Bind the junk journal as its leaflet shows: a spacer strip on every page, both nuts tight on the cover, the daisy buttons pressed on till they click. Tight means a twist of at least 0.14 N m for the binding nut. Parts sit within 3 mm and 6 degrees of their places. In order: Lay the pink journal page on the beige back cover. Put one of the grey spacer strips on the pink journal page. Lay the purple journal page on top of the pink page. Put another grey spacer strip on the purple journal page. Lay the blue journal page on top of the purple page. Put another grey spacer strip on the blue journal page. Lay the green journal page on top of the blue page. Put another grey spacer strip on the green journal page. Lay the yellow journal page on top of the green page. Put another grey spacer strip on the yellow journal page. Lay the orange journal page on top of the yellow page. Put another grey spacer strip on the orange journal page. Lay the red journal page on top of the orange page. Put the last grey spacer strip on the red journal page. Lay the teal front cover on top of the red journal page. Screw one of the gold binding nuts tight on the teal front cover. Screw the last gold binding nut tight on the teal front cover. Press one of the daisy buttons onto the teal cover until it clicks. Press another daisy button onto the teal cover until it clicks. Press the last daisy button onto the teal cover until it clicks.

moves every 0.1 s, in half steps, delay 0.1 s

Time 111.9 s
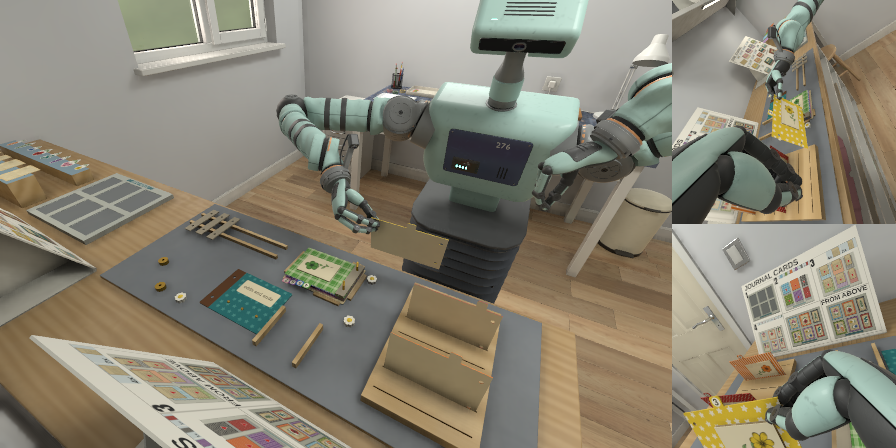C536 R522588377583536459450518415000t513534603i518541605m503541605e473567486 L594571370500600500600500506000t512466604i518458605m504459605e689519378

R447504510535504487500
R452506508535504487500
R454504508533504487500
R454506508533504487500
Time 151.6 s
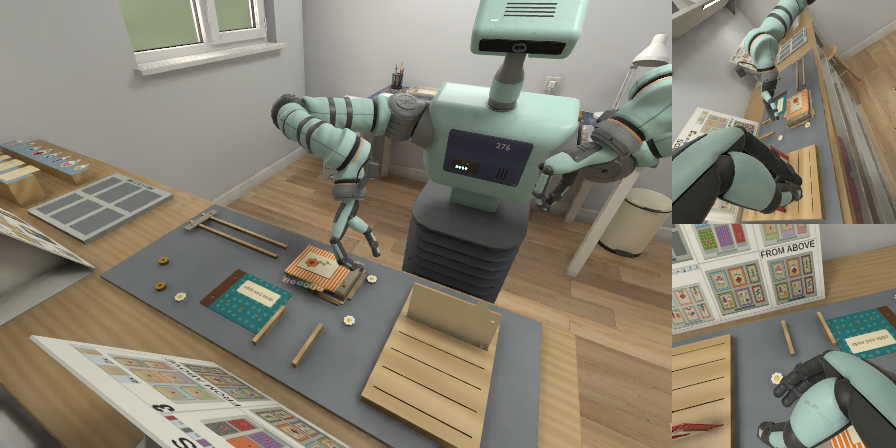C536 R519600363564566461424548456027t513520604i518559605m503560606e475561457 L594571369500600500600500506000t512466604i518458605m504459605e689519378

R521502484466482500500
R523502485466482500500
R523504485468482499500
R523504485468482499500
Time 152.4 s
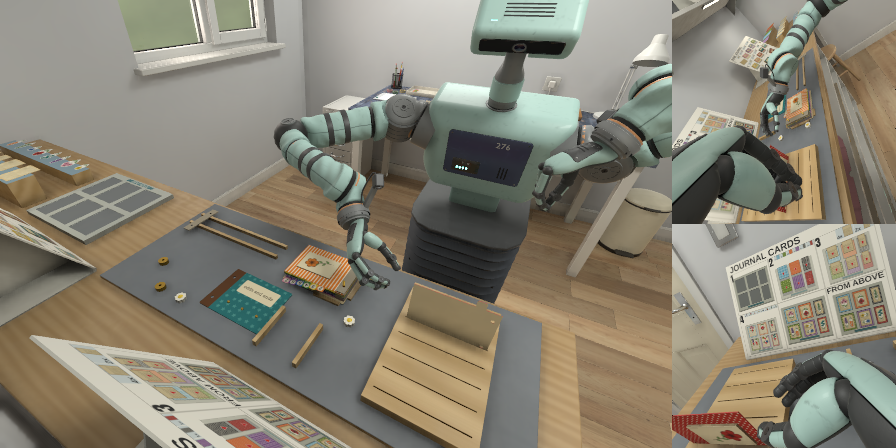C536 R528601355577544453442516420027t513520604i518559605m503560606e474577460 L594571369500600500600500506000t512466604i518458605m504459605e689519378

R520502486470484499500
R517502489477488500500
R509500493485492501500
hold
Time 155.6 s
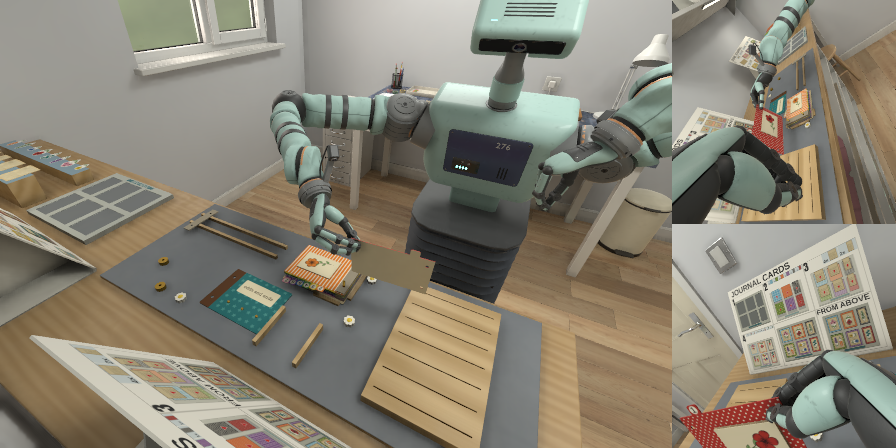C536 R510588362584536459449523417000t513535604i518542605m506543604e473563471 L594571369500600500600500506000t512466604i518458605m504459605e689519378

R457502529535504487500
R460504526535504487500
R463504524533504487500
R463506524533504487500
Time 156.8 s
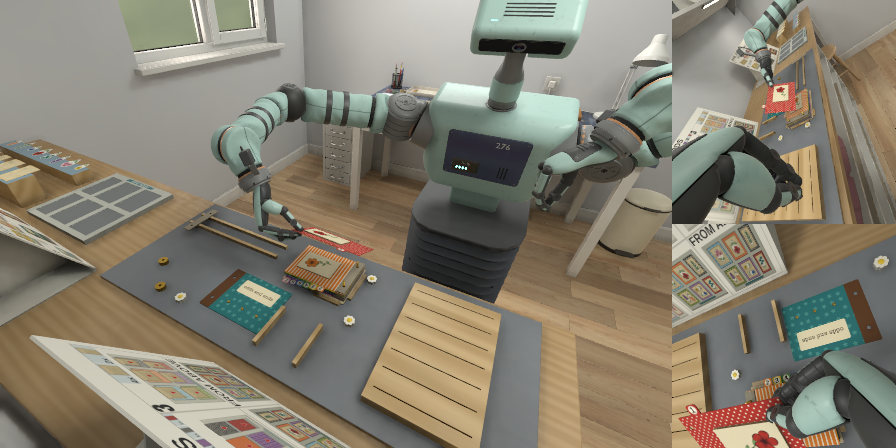C536 R484594378592533477461586467000t513535604i518542605m504543604e473558470 L594571369500600500600500506000t512466604i518458605m504459605e689519378

R486532510534506489500m502490494
R491534507535506487500
R493538506533504487500
R496536505530504490500
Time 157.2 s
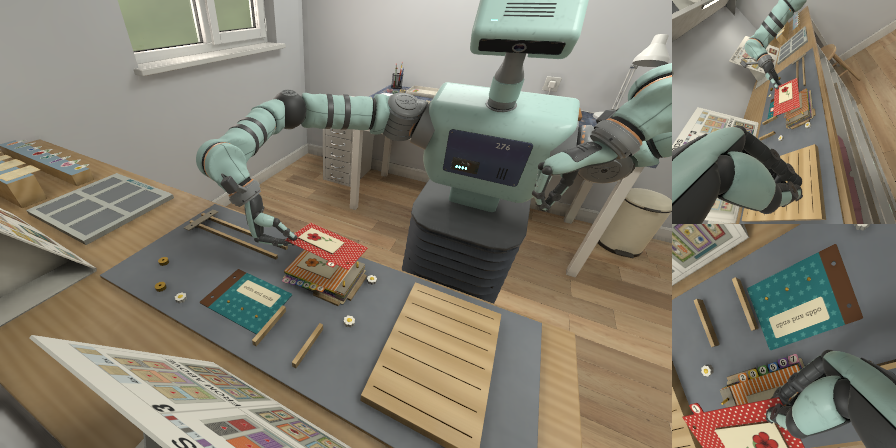C536 R481602380594529481469595492000t513535604i518542605m501543604e474560462 L594571369500600500600500506000t512466604i518458605m504459605e689519378

R497528503524504492500
R499516502514502497500
R503504503504500500500
R503498503
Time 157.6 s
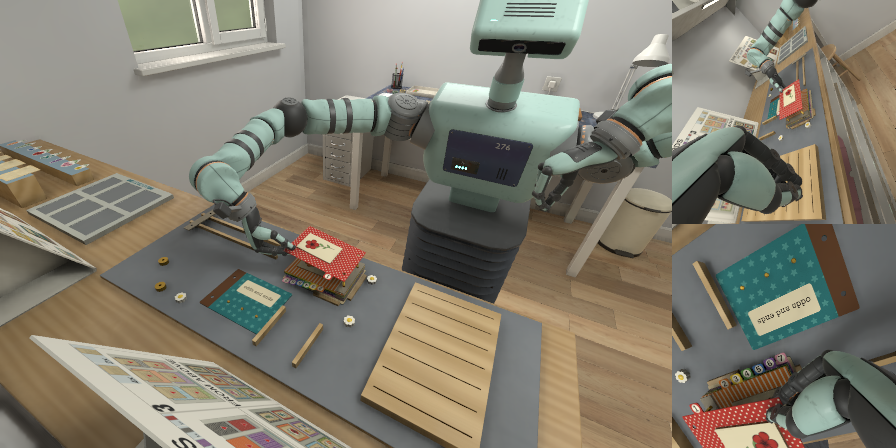C536 R480608380595526483474596506000t513535604i518542605m501543604e475563455 L594571369500600500600500506000t512466604i518458605m504459605e689519378

hold
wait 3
R504496501
hold
hold
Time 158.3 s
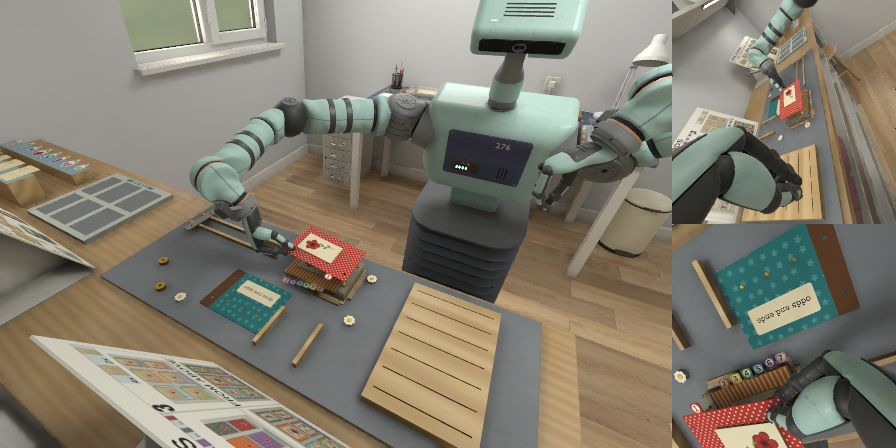C536 R480608380595526483474596506000t513535604i518542605m501543604e475563455 L594571369500600500600500506000t512466604i518458605m504459605e689519378

R502504501
R501512498
R501514498500498500500
R500512500
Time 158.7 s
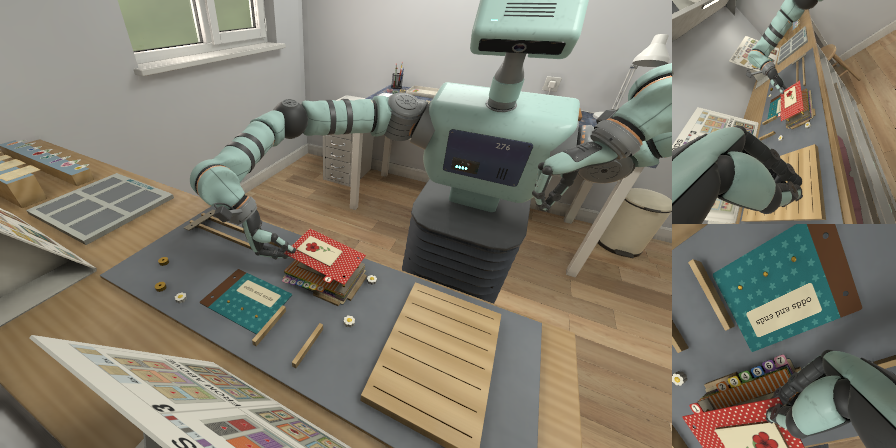C536 R480610380595526483474596506000t513535604i518542605m501543604e475564455 L594571369500600500600500506000t512466604i518458605m504459605e689519378

R502508501
R502504501t504531481i497476486m503490494
R501504503
R503508503
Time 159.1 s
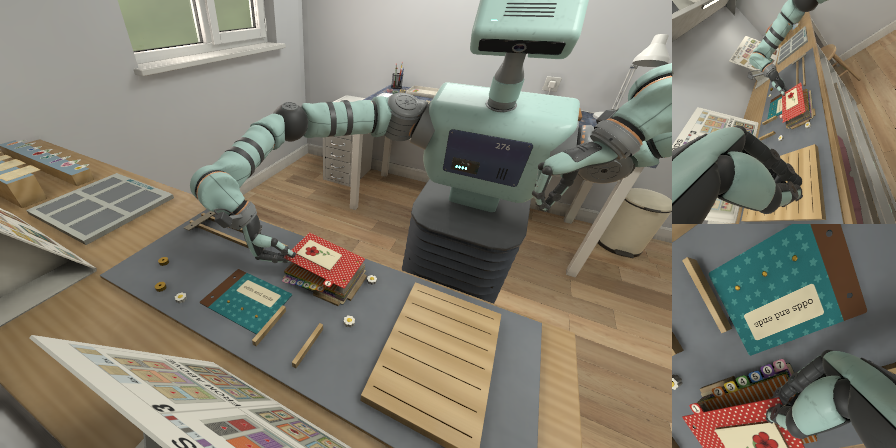C536 R480612380595526484474596506000t513535604i518542605m501543604e475565454 L594571369500600500600500506000t512466604i518458605m504459605e689519378

hold
hold
R502496501
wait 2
R501500503501500503500
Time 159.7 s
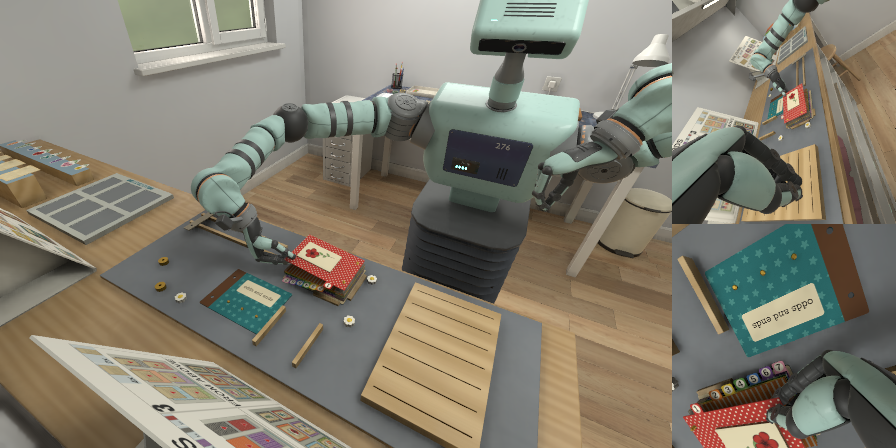C536 R480614380595526484474596506000t513535604i518542605m501543604e475566454 L594571369500600500600500506000t512466604i518458605m504459605e689519378

R501504503502502505500
hold
hold
hold
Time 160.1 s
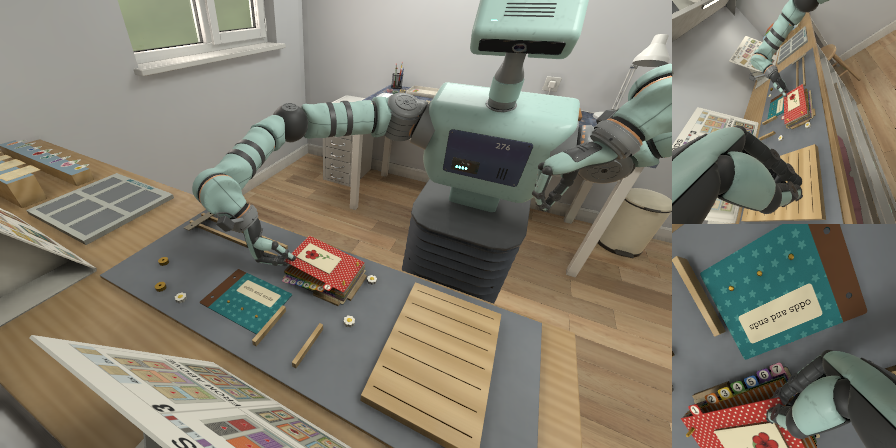C536 R480615380594529483472596508000t513535604i518542605m501543604e475566454 L594571369500600500600500506000t512466604i518458605m504459605e689519378

Rt501517493i498487494m502494497
R501496503t500501500i500499500m500499500
R499496504t500499500i500501500m500501500
R497496503t500499500i498502500m499502500
R496496505t500499499i499504500m500502499
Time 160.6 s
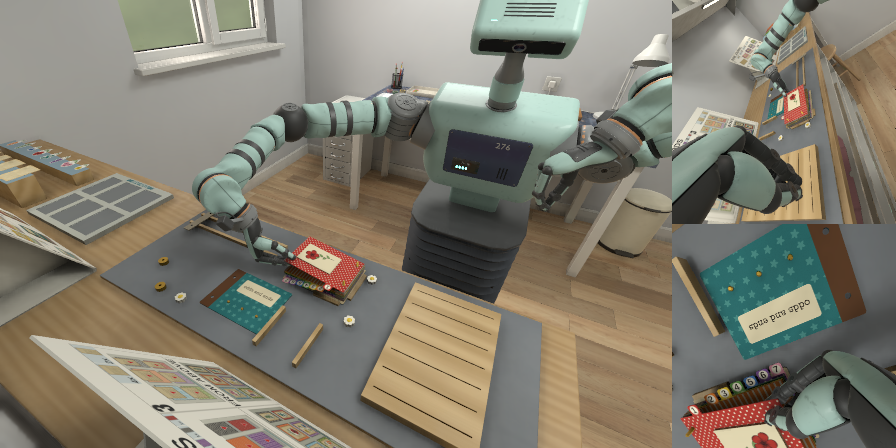C536 R479615380594529483472596508000t513533604i519543606m501544605e475566454 L594571369500600500600500506000t512466604i518458605m504459605e689519378

R493494508t500499499i500506501m499503500
R488492510t500493499i500512500m500509500
R482488513501500503500t500486500i500520498m500513501
R479480516505502510500t500489501i499515499m502512501
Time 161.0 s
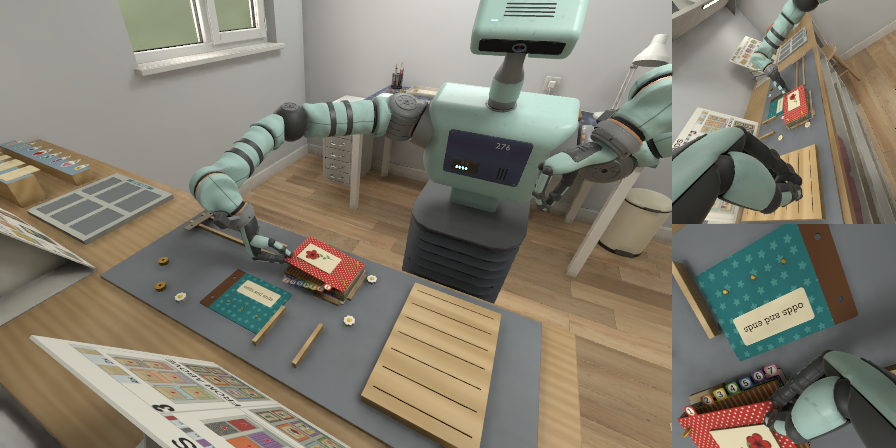C536 R477614381594529483472596508004t513530604i518546607m501547604e475565454 L594571369500600500600500506000t512466604i518458605m504459605e689519378

R475472521507504522500i499508499
R467472530508506529500m502503500
R457476541511506532500
R453480546513506535500i500499500
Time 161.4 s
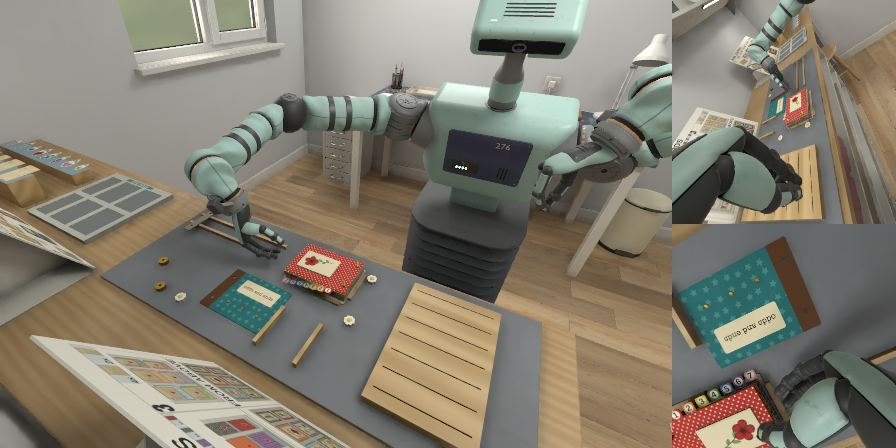C536 R471610386589542482460591513028t512519605i517560605m503559605e474560458 L594571369500600500600500506000t512466604i518458605m504459605e689519378

R453482546512506537500
R453484546511506534500e501468526
R451486545511506534500
R449490545513508535500
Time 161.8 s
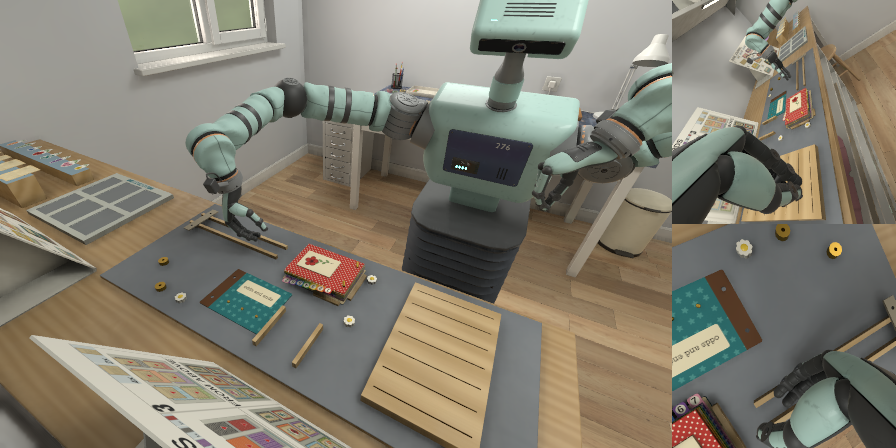C536 R459608396574565482439576523028t513519605i517559605m503559605e474553466 L594571369500600500600500506000t512466604i518458605m504459605e689519378

R446494546513508535500
R442498545513506535500
R441500544512506537500
R440504546512506537500
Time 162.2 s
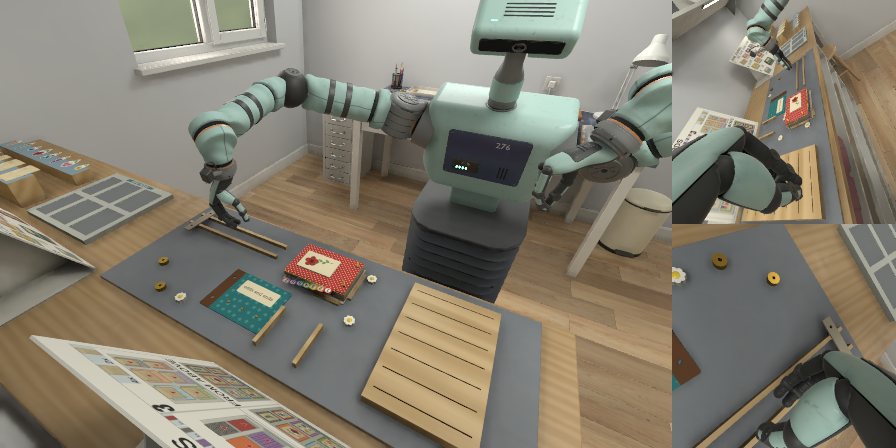C536 R446607406554583486423555533028t513519605i517559605m503559605e475549472 L594571369500600500600500506000t512466604i518458605m504459605e689519378

R440504546511506534500
R442504546511508534500
R442506545512508537500
R442514545512506537500
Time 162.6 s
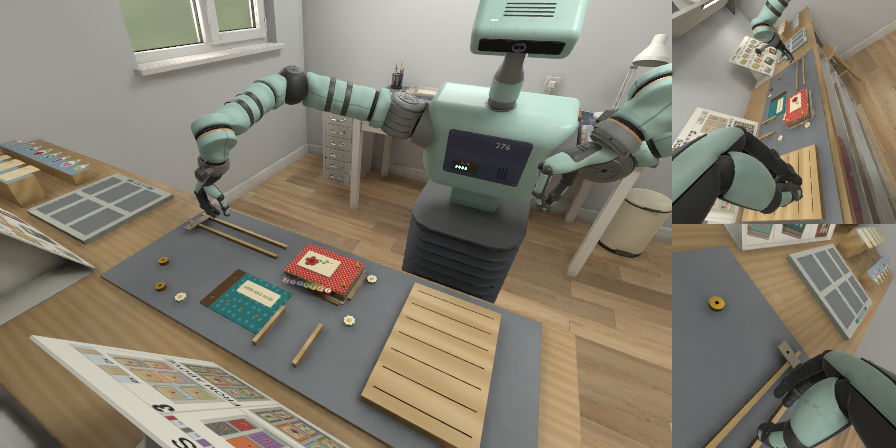C536 R433609415533594490415534540028t513519605i517559605m503559605e475549476 L594571369500600500600500506000t512466604i518458605m504459605e689519378

R443524543513506535500
R451532539510506530500
R460534532508506524500
R478520517504504517500
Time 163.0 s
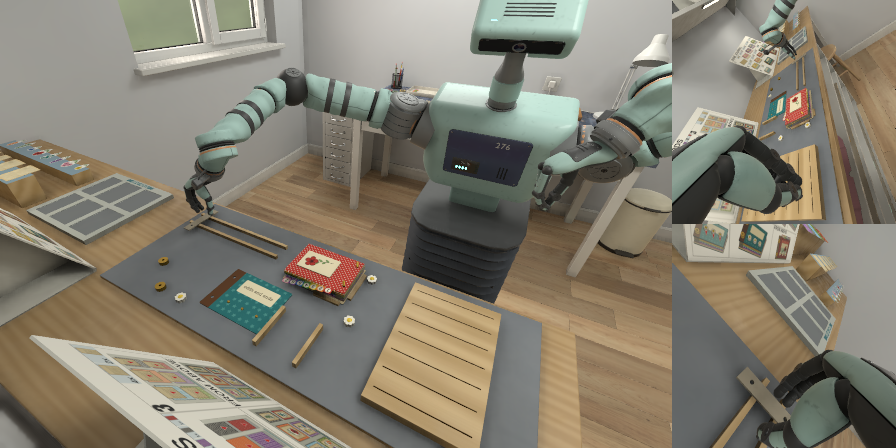C536 R418614425505600499412505547028t513519605i517559605m503559605e475551478 L594571369500600500600500506000t512466604i518458605m504459605e689519378

R496504505
R504498501
hold
hold
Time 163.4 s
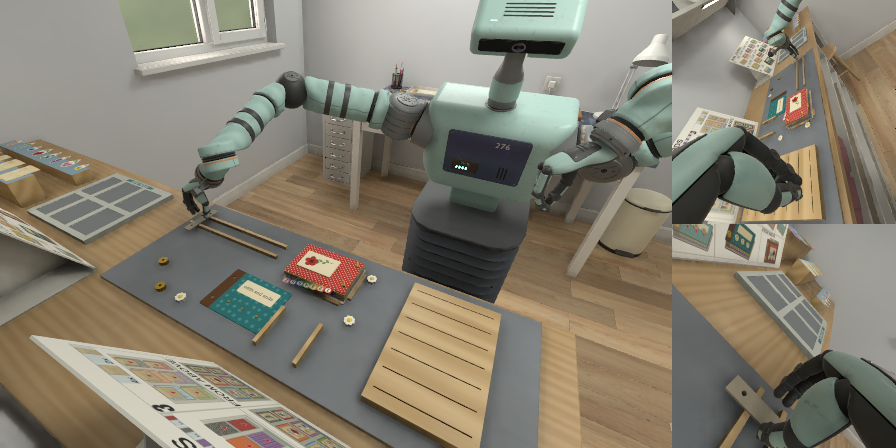C536 R415618428498600501413498548028t513519605i517559605m503559605e474552478 L594571369500600500600500506000t512466604i518458605m504459605e689519378

hold
R499508502
R499518504502502501500
R500520504
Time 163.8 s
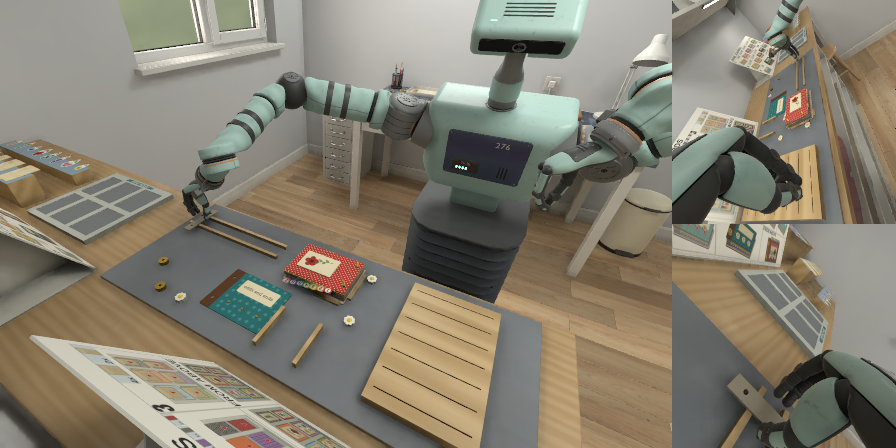C536 R415619428498600501413498549028t513519605i517559605m503559605e474552478 L594571369500600500600500506000t512466604i518458605m504459605e689519378

R501516503
R502508501
hold
hold
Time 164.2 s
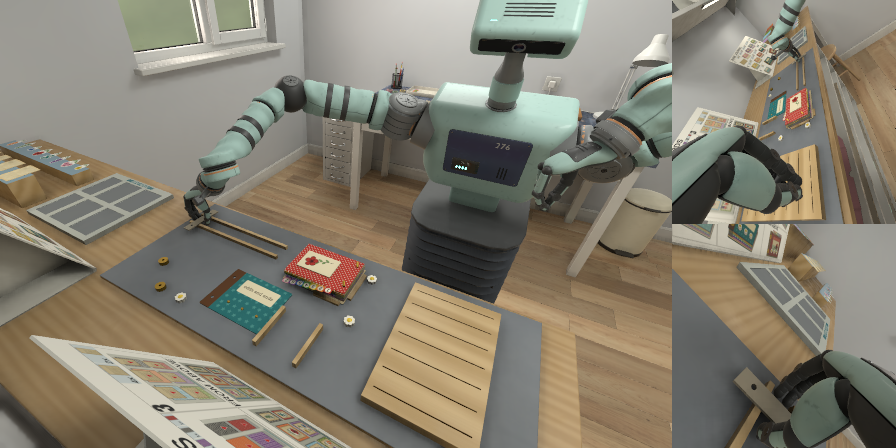C536 R415623428498600502413497549028t513519605i517559605m503559605e474554476 L594571369500600500600500506000t512466604i518458605m504459605e689519378

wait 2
Rt500504500i500498500m500498500
Rt500506500i500495500m500495500
R502494501
Rt500505500i500495500m500495500
Rt500503499i500499500m500499500
